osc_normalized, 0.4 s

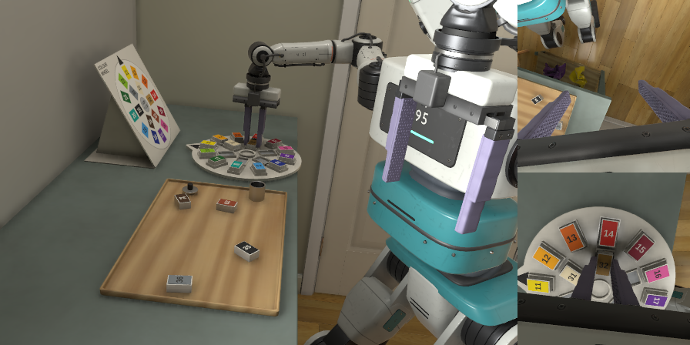R 186 -599 32, 0 0 -100, -79 61 0, 26. L 319 223 285, 0 0 -100, 0 100 0, 128. Base. Camera 760 633 551, -40 -82 -41, -91 40 8

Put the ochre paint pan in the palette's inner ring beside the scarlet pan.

[0.001, 0.003, 0.021, 0.000, 0.000, 0.000, 0.42, 0.000, 0.000, 0.000, 0.000, 0.000, 0.000, -1.00, 0.000, 0.000, 0.000]
